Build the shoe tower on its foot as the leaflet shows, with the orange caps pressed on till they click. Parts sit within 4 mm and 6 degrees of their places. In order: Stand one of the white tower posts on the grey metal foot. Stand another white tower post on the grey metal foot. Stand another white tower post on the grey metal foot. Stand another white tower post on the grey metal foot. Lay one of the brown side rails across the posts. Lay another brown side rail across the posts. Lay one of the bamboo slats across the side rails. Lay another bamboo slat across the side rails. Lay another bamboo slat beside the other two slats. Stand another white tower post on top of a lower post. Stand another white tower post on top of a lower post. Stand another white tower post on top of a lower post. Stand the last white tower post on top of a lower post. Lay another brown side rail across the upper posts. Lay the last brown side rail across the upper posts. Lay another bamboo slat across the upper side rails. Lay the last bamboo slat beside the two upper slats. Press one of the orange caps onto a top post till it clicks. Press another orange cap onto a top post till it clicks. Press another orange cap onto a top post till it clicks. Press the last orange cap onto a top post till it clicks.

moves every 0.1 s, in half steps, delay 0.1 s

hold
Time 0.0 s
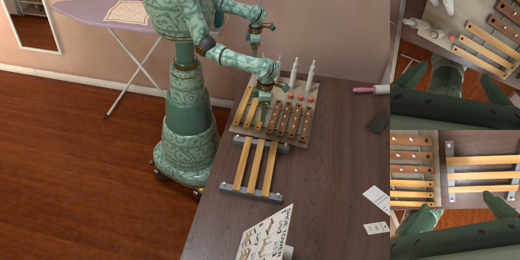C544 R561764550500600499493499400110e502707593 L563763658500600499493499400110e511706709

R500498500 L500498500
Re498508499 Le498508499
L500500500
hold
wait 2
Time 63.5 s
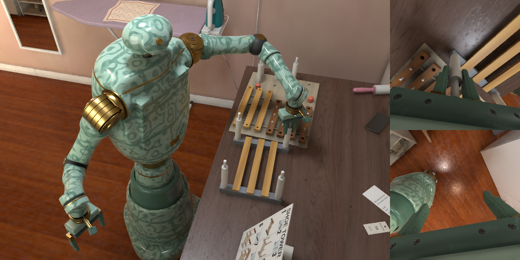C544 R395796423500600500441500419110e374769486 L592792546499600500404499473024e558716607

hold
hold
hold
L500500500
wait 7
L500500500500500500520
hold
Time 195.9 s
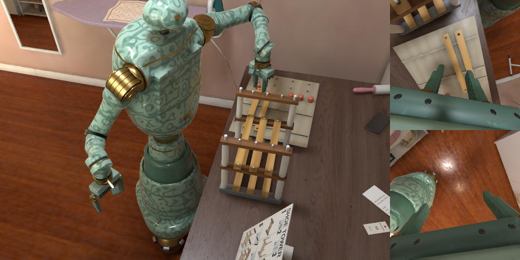C544 R407796462500600500441500419110e386769525 L563771597499600500434500575044e560709667

L499590581500446500500
L498582575500452500500
L497568561500460500500
L499548544500470500500
L500528527501482498500
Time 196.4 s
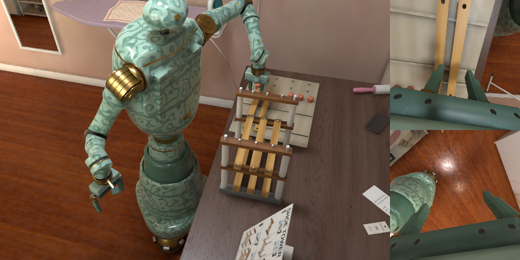C544 R407796462500600500441500419110e386769525 L563793616499600500408499539044e549705679

L499510513
hold
hold
hold
L500514497
L500532497
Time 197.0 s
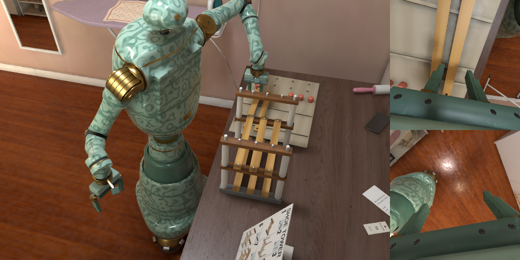C544 R407796462500600500441500419110e386769525 L563796619500600500406500534044e548704680

L498546499499498502500
L498552499
L498552499
L498548499498500499500
L500540500
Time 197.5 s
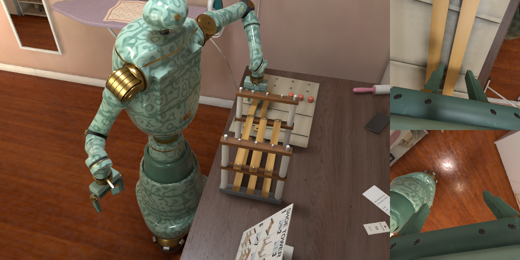C544 R407796462500600500441500419110e386769525 L563808618499600499406499533044e551710676

L501530498
L500524500
L498520499
L499510502
L499502502
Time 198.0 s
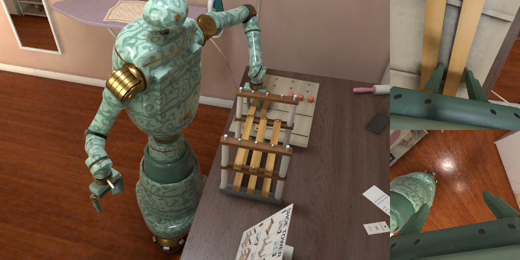C544 R407796462500600500441500419110e386769525 L563816618499600499406500533044e553715673

hold
L500500500500500500460
L500500500500500500460
L500500500500500500471
hold
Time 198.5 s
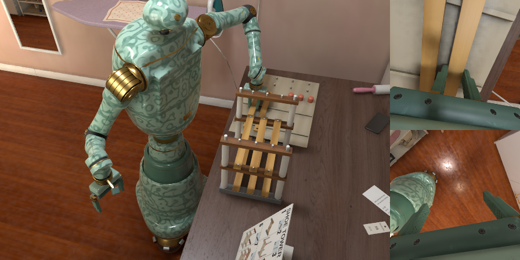C544 R407796462500600500441500419110e386769525 L563817618499600499406500533029e553715673

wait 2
L500474500
L500446497
L502418491
L506396484
L507382477
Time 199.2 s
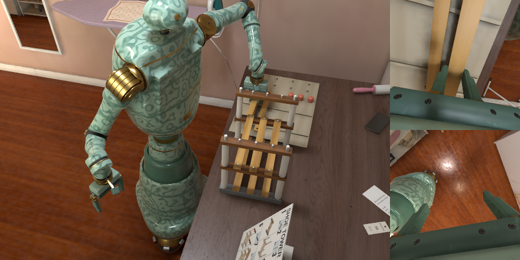C544 R407796462500600500441500419110e386769525 L563806617500600499406500533029e551710676

L506376471
L508374470502498501500
L506372468
L506372468
L505374467
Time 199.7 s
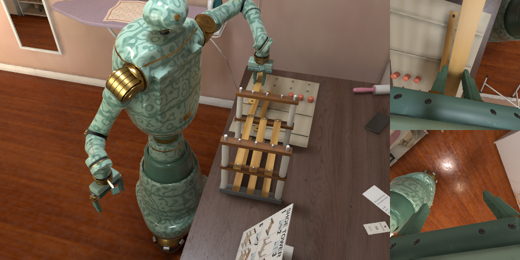C544 R407796462500600500441500419110e386769525 L565769609500600499405500532029e548702679

L503374466
L503380460
L501404435500498500500e569506427
L498432405
L490464383502498501500
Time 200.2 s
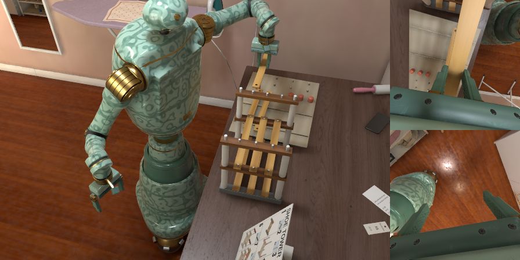C544 R407796462500600500441499419110e386769525 L566741599500600499405500532029e558703669

L481488372
L471496369498498499500
L463498372
L457500375497498500500
L452500376e512498367
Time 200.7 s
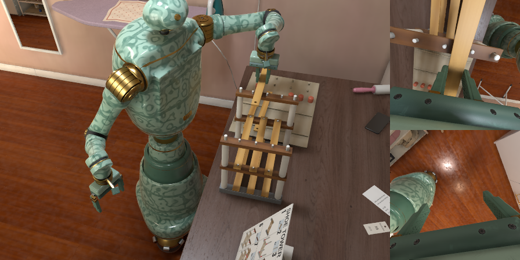C544 R407796462500600500441499419110e386769525 L559736562500600501405499530029e576701633

L447500378497496500500e497498363
L445500381e487496372
L444500388497498500500e478498382
L449504400
L461512426
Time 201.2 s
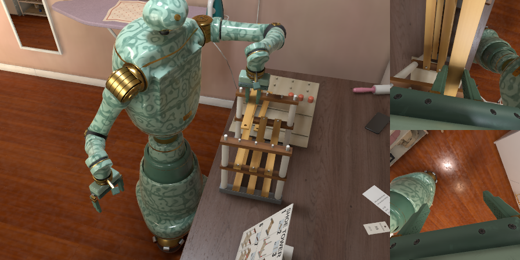C544 R407796462500600500441499419110e386769525 L545737531500600501404499528029e574699598

L474518454
L487514481499498502500
L497506495
hold
hold
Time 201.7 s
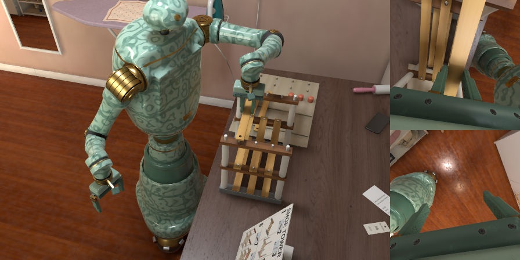C544 R407796462500600500441500419110e386769525 L540740522499600500404499527029e570701586

hold
L499502502498500499500
L497506500497502500500
L497510500
L499510502
L502510501
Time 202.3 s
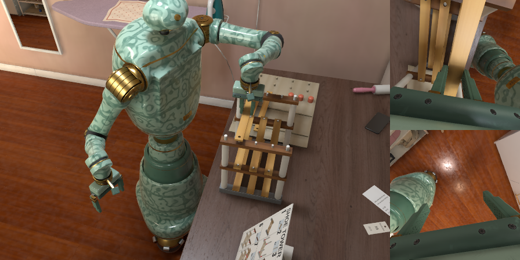C544 R407796462500600500441500419110e386769525 L540741522499600499404499528029e570703587

L500510500
L499510502
L499508502
L500508500
L500508500
